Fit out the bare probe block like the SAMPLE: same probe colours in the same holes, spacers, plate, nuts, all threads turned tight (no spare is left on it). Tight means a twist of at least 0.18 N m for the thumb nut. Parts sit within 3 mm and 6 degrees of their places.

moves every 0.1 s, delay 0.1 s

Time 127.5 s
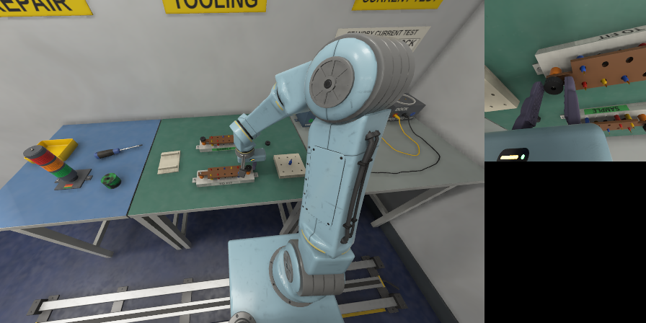C549 R505633355501600500403500477033e540524310

R504500493500445501500
R506500494500445500500
R507500496500445500500
R507500497500445500500e517502505
R507500499500445500500
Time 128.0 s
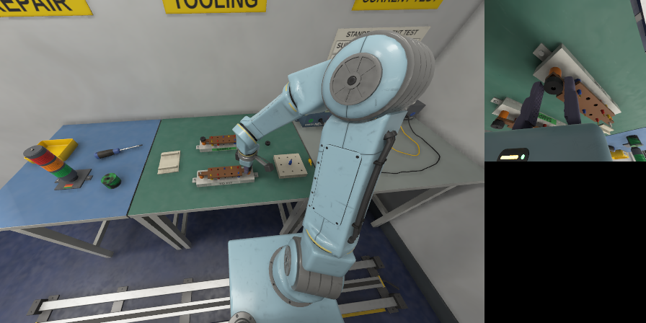C549 R508633352500600499471500404033e547524310

R507500501500445501500
R507500502500445501500
R507500503500445500500
R506500505500444500500
R505500506500444500500
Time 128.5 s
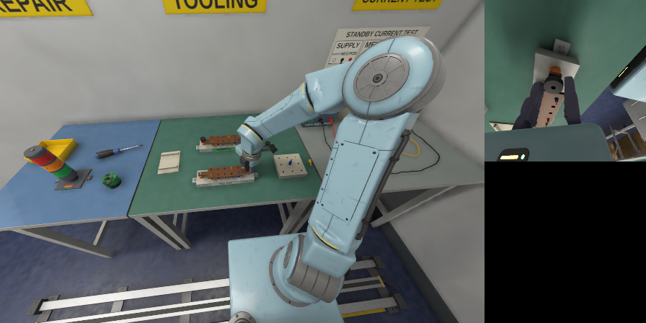C549 R512633353500600499576499435033e559527316

R504500507500445501500
R502500508500446501500e523514516
R501500508500446500500e521515517
R499500507500448500500e517515516
R499500505500457500500e513512513
